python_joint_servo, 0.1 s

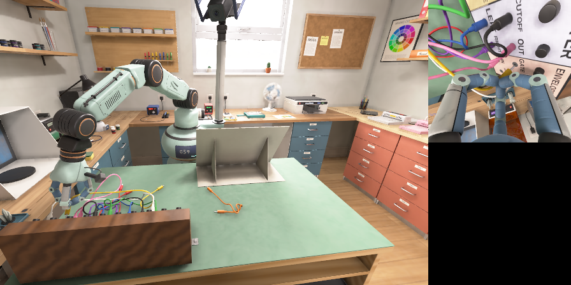R joints 26 56 56 -9 51 25, 624 -352 945, 13 -24 -96, 68 -69 27, 1, tips 0 -9 133, 7 3 130, -7 6 134. Torso joints 307. Base. Camera 1140 12 1339, -92 13 -38, 13 99 1
arm.servo_j([0.453, 0.974, 0.972, -0.154, 0.890, 0.442])
arm.gripper.move(0.001)
arm.move_thumb(0.000, -0.009, 0.133)
arm.move_index(0.007, 0.003, 0.130)
arm.move_middle(-0.007, 0.006, 0.134)
torso.move(0.307)
base.move(0.000, 0.000, 0.000)

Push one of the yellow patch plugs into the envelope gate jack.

arm.servo_j([0.452, 0.990, 0.952, -0.154, 0.891, 0.443])
arm.gripper.move(0.000)
arm.move_thumb(0.000, -0.004, 0.130)
arm.move_index(0.005, 0.003, 0.129)
arm.move_middle(-0.001, 0.000, 0.129)
